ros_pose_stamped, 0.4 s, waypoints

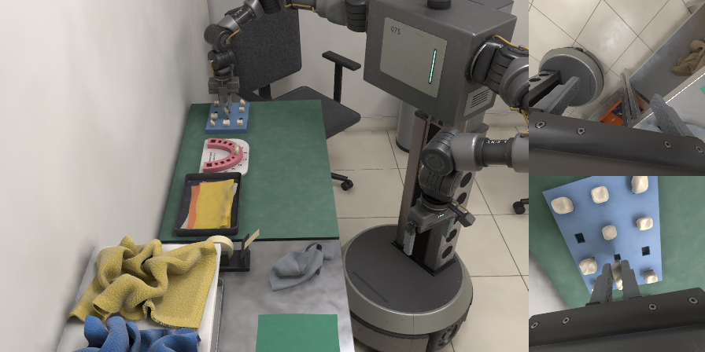R 370 -646 72, 0 0 -100, -79 61 0, 14. L 379 328 148, 0 -1 -100, 99 -14 0, 108. Base. Camera 1190 850 1096, -42 -65 -63, -82 58 -5
right_pose: {position: {x: 0.3704, y: -0.6463, z: 0.0721}, orientation: {x: 0.441, y: -0.897, z: -0.001, w: 0.000}}
right_gripper: {position: 0.0142}
left_pose: {position: {x: 0.3791, y: 0.3281, z: 0.1485}, orientation: {x: 0.756, y: 0.655, z: -0.004, w: 0.001}}
left_gripper: {position: 0.1077}
base: {forward: 0.0000, left: 0.0000, turn_left: 0.000}

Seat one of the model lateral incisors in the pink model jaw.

right_pose: {position: {x: 0.3707, y: -0.6465, z: 0.1027}, orientation: {x: 0.441, y: -0.898, z: -0.001, w: 0.001}}
right_gripper: {position: 0.0000}
left_pose: {position: {x: 0.3791, y: 0.3283, z: 0.1484}, orientation: {x: 0.756, y: 0.655, z: -0.004, w: 0.001}}
